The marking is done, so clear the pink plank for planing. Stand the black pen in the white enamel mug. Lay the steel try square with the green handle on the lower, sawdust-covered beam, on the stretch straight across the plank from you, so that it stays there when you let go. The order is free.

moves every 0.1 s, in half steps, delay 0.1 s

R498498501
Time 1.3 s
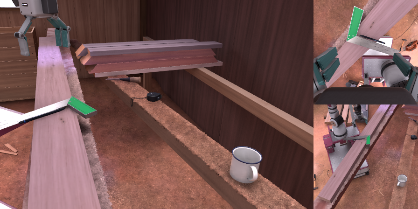C524 R424539426500600500458500409120e341453407

hold
R503506501496504498500
R511518498491510496500
R517532496487514494500
R524542497486518490500
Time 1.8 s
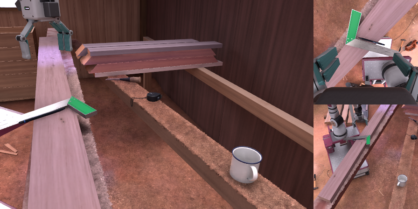C524 R425543426502600496454497411120e343453408

R529550501484520486500
R531556504484520482500
R529558512487518480500
R526558519492516479500
R523556525496514479500
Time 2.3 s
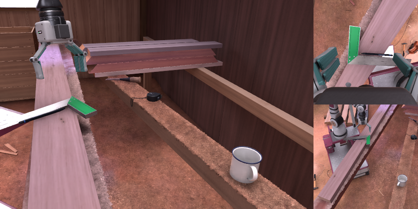C524 R434558427514597482437494422120e354454411

R518552529500510481500
R512544530502508485500
R507536529504506488500
R502526525505502492500
R498512515504500495500
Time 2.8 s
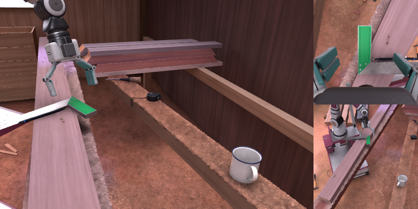C524 R438572434525595480431504428120e364455415

R497504507
hold
hold
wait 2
R498494501
hold
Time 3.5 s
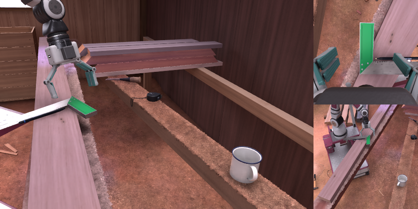C524 R438573435527595482431506428120e365455415

hold
R498496501
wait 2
R497516502500500500460
R497532502499500498460
R497536499497502499460
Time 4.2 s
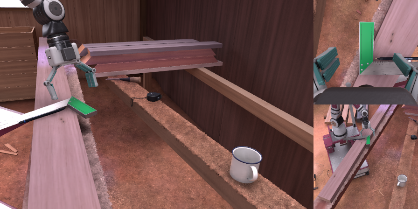C524 R438575435527595482431506428117e366456415

R497528499500500500460
R498516501500500500467
hold
hold
R498496501500500500460
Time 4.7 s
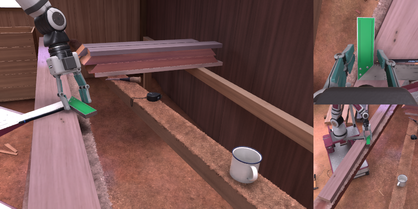C524 R438581435527594481430505429055e371457418

R498496501500500500460
R498496501500500500460
R498496501500500500490
R498496501500500500490
R498496501500500500490
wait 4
R498478501
R501460502
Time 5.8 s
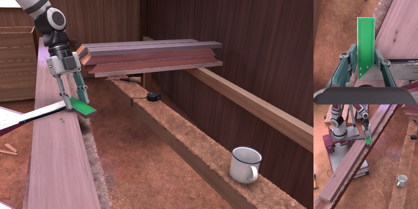C524 R438581435527594481430505429039e371457418

R510446508
R519438514
R521450518
R520470516
R513486509
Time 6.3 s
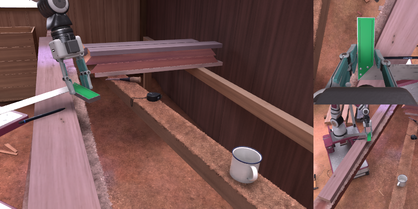C524 R441568438527595481430506429039e365455415

hold
hold
hold
R522496517498490501500
R550496534498478501500
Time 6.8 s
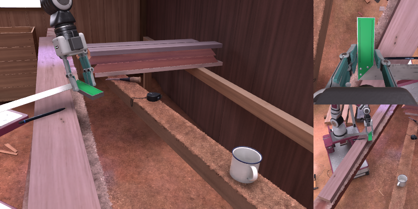C524 R443567439527594481431506428039e366456415

R571498548498470501500
R579496554499464498500
R583496556499462498500
R580498555500462500500
R580502555500464500500
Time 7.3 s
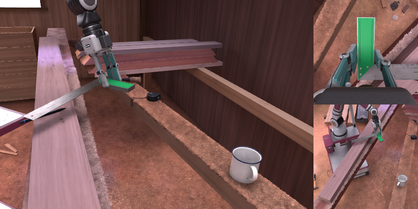C524 R464567452531594489456504410039e381460419

R583506556499462498500
R583512556499462498500
R581518557499462498500
R580526555499462498500
R578534552499464498500
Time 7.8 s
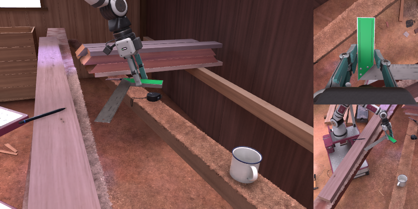C524 R487572468533594500491503400039e401471422

R579544554499464498500
R577550553499464498500
R573556551499466498500
R569562549499468498500
R567566545499468498500
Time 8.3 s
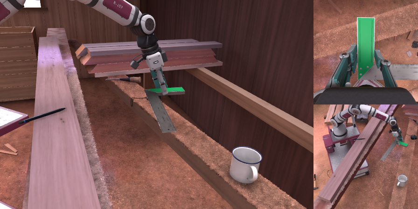C524 R508586481531594510524502403039e422492426

R564568545499470498500
R552570538499476498500
R541572531499482498500
R531576523501486497500
R522574517501492497500
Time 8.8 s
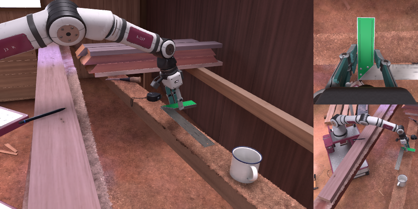C524 R524607491528595517547502411039e436522433

R513568513
R507554507
R501526502499500498500
R498504501
hold
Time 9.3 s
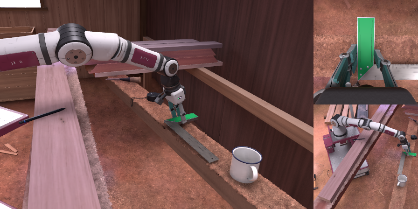C524 R527622493528594518549502413039e439538437

hold
hold
R497498499
R497502499
R497506499
R498504501
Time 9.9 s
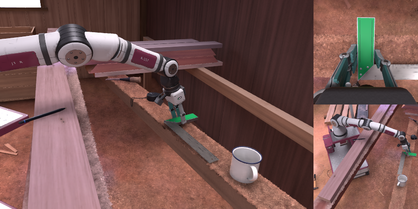C524 R527623493528594518549502413039e439538437

R500504500
R500504500
R497506499
R497494499
hold
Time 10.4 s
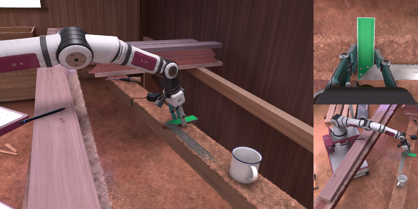C524 R527625493528594517549501413039e439540438

hold
hold
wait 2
R498496501500500500514
hold
R497496499
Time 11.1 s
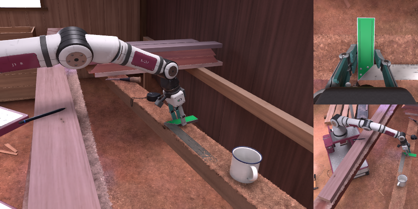C524 R527624494528594517549502413047e439540438

hold
hold
hold
R497464499
R493432497
R477412486498498501500
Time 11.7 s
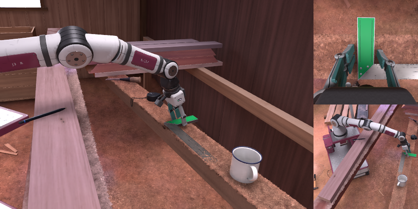C524 R527622493528594517549502413054e439538438

R455414474498494504495
R436422460496494505500
R421436451494492506493
R416448447495492508500
R415448445495492508497
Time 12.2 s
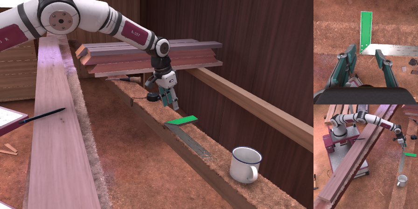C524 R514602485525595516553500415045e433510427

R413450446494492509500
R413448446494490509497
R413448446494490509500e452432450
R416450447494492509497e449438454
R413450446494492509500e443438458
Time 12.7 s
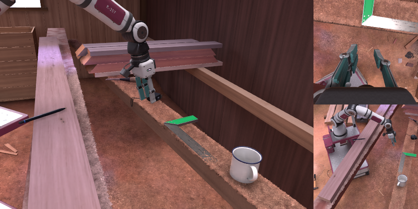C524 R491589471518597513560500420039e420487413

R415450448494492509497e439442463
R415452448494492509500e435446465
R413456446493492507500e432450468
R410458444494490509500e427452471
R410464444494490509497e424454477
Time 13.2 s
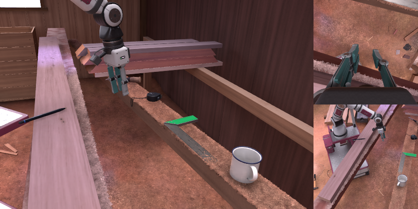C524 R468576456512599509565499424033e402471403

R410470444494492509500
R410474444494492509500
R406482441494492509500
R407490443494492509500
R411506445495492508500
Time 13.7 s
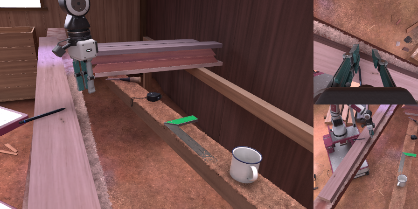C524 R443570440505600504571499430030e378459400

R415520448494492506500
R439534463496494505500
R463540479
R486526492
hold
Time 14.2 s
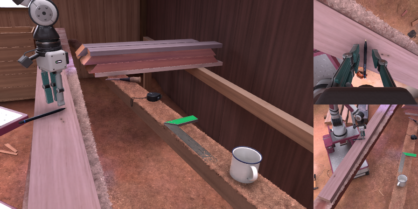C524 R425577428500600501575500434030e366455403

R498496501
hold
R498498501500500500491
R498506497498502501500
R496514493498504501496
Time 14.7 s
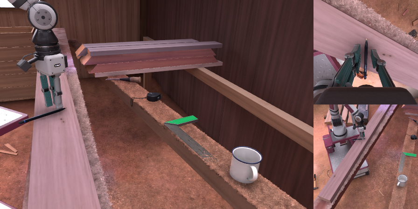C524 R425578427500600500575500434021e367455403

R497514495
R497512499
R498510501
R498508501
R498504501
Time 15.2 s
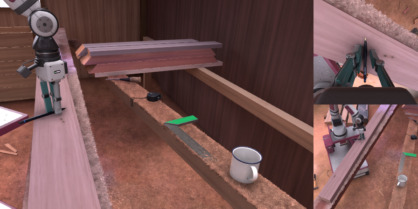C524 R424583426500600500574500433021e371456401

hold
hold
R498502501500500500490
R498502501500500500490
R498502501500500500490
R497500502500500500489
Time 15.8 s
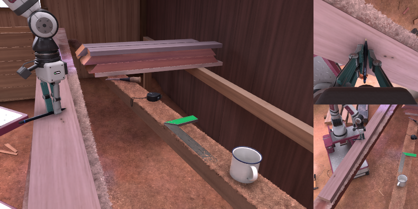C524 R424583426500600500574500433010e371457401

hold
hold
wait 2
R498482501
R501462502
R513444501
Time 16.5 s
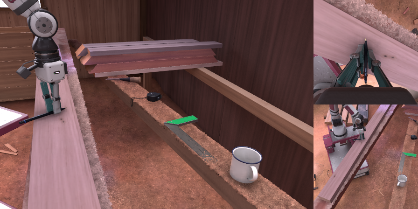C524 R424583426500600500574500433008e370456401

R523440499
R527454497
R525472498
R514486500
hold
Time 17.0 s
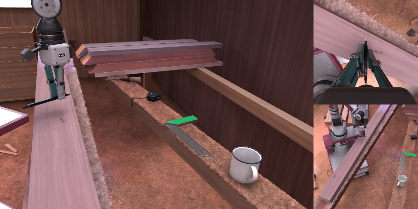C524 R430570426500600500574500433008e364455404

hold
R528494499501504494500
R559490496504508488500
R584486494507512481500
R596484494509514477500
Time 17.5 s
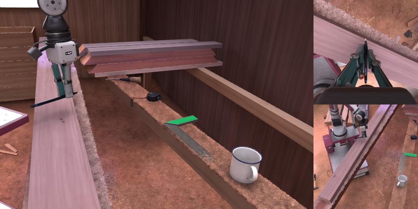C524 R437569425504600502572498431008e367456401

R602482492511514476500
R603482494510512475500
R603482494510512475500
R604482493510514475500
R604482493510514475500e544522477
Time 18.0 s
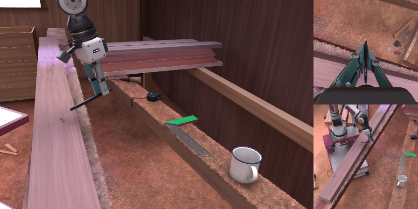C524 R462565423523597508563492423008e378459395

R604484493510514475500
R604486493510516475500
R603488494510514475500
R604490493512514474500
R606494492512516474500
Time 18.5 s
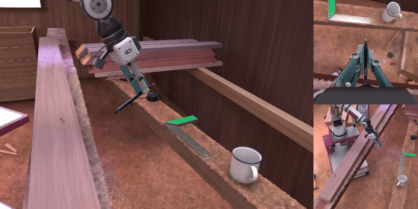C524 R494562421547587513548487413008e391466391

R606498492512516474500
R603500494511516472500
R602502492511516472500
R602504492511516472500
R605510490511516472500
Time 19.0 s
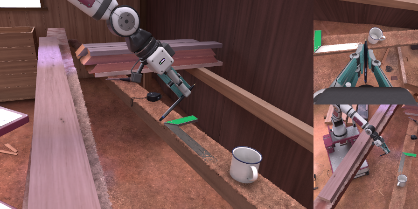C524 R520562418566574514534488407008e406475394

R602510492511516472500
R602510492512516471500
R602510492512516471500
R602514489511518472500
R601518490509518473500
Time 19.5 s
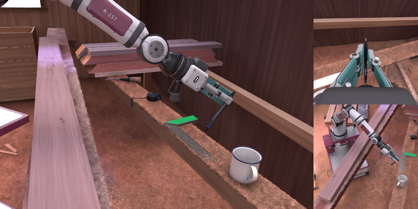C524 R552566415585552509515493401008e423491404

R594528492508514476500
R586540493508510479500
R561544495506506487500
R538542497503504493500
R516520499
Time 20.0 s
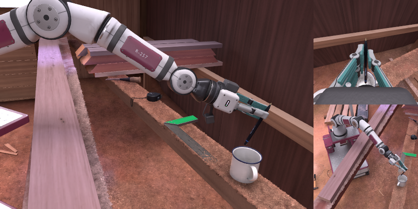C524 R575576413593536503503499400008e438518412

hold
hold
R498496501
R498500501
R496518500
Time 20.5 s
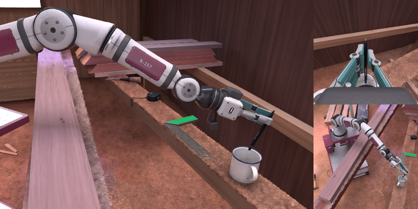C524 R578580413594535502502499400008e440523413

R494538502
R494554502
R492556503
R491556501
R491548501
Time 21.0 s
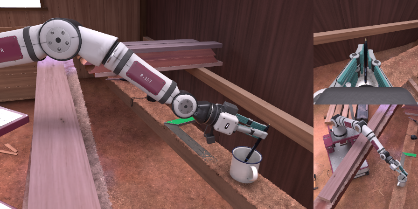C524 R577593413594534502502499400008e441529414

R494534502
R496524500
R497518499
R497514499
R497508499
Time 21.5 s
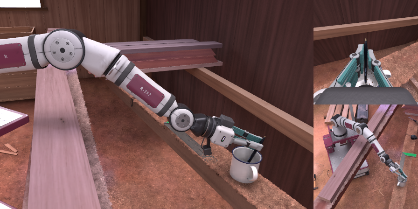C524 R576602413594535502502499400008e443535415

hold
R498496501
hold
R498496501499500498520
hold
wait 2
